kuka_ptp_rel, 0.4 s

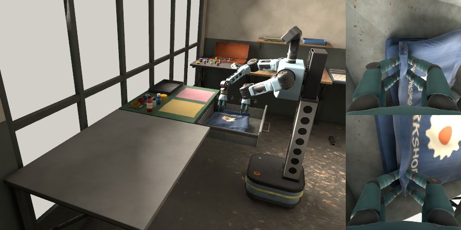R joints 82 27 -114 77 -73 47 131, 513 -66 655, 0 35 -94, 0 94 35, 3, tips 19 -9 127, 19 10 129, -19 11 129, -19 -8 128. L joints 60 -11 -97 74 62 -103 0, 324 -66 654, 0 36 -93, 0 93 36, 3, tips 18 11 129, 19 -8 128, -19 -8 128, -19 11 129. Torso joints 563. Base. Camera 124 2009 1512, 34 -85 -40, -92 -38 3

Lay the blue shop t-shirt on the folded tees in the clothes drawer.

R: PTP_REL {A1 -1.03, A2 1.23, A3 0.39, A4 -0.18, A5 0.56, A6 -0.58, A7 -2.02}
R: GRIP(0.0)
L: PTP_REL {A1 -0.57, A2 -2.58, A3 -0.59, A4 -4.07, A5 -0.31, A6 0.31, A7 -1.02}
L: GRIP(0.0)
